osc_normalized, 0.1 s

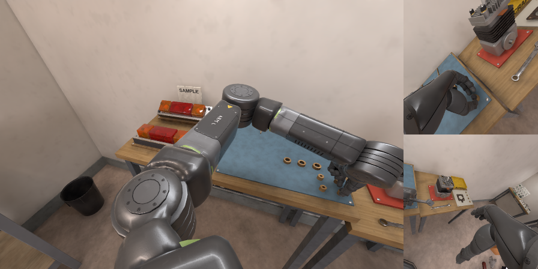R 433 -58 337, 0 0 -100, 100 0 0, 96, tips 15 -12 123, 21 106 124, 4 106 125, -13 107 122, -28 104 102. L 536 214 27, 0 0 -100, -84 -54 0, 18, tips 15 -30 125, 24 -64 125, 6 -63 126, -10 -40 66, -21 -39 60. Base. Head 69 36. Camera 66 83 485, 25 76 -60, 93 -36 -8

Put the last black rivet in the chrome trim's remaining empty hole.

[0.000, 0.000, 0.000, 0.000, 0.000, 0.000, -1.00, 0.000, 0.000, 0.000, 0.000, 0.000, 0.000, 0.000, 0.000, 0.000, 0.000, 0.000, 0.000, 0.000, 0.000, 0.000, 0.000, 0.000, 0.000, 0.000, 0.000, 0.000, 0.81, 0.000, -0.011, 0.000, 0.000, 0.015, 0.000, 0.000, 0.015, 0.000, 0.000, 0.000, 0.000, 0.000, 0.000, 0.000, 0.000, 0.000, 0.000, 0.000, 0.000]
